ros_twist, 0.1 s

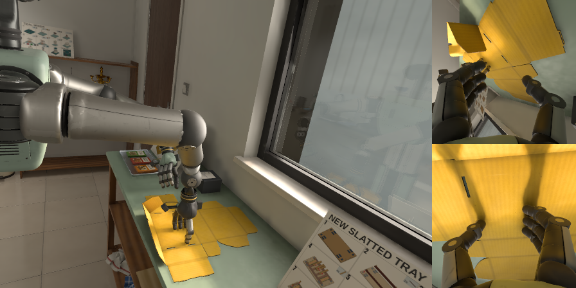R 554 -63 20, 1 1 -100, 10 99 1, 67, tips 0 -43 145, 23 40 146, 0 42 147, -23 41 146. L 592 179 95, -5 -67 -74, 74 48 -48, 66, tips 0 43 145, 23 -41 147, 0 -41 147, -23 -41 147. Base. Camera 145 -816 669, 52 80 -31, 85 -50 15

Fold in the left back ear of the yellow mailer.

right_twist: {linear: {x: 0.000, y: 0.000, z: 0.000}, angular: {x: 0.00, y: 0.00, z: 0.00}}
right_gripper: {position: 0.065}
right_thumb: {thumb_x: 0.000, thumb_y: 0.000, thumb_z: 0.000}
right_index: {index_x: 0.000, index_y: 0.000, index_z: 0.000}
right_middle: {middle_x: 0.000, middle_y: 0.000, middle_z: 0.000}
right_ring: {ring_x: 0.000, ring_y: 0.000, ring_z: 0.000}
left_twist: {linear: {x: 0.108, y: -0.008, z: -0.046}, angular: {x: -0.52, y: 0.96, z: 1.12}}
left_gripper: {position: 0.066}
left_thumb: {thumb_x: 0.000, thumb_y: 0.000, thumb_z: 0.000}
left_index: {index_x: 0.000, index_y: 0.000, index_z: 0.000}
left_middle: {middle_x: 0.000, middle_y: 0.000, middle_z: 0.000}
left_ring: {ring_x: 0.000, ring_y: 0.000, ring_z: 0.000}
cmd_vel: {linear: {x: 0.000, y: 0.000}, angular: {z: 0.00}}
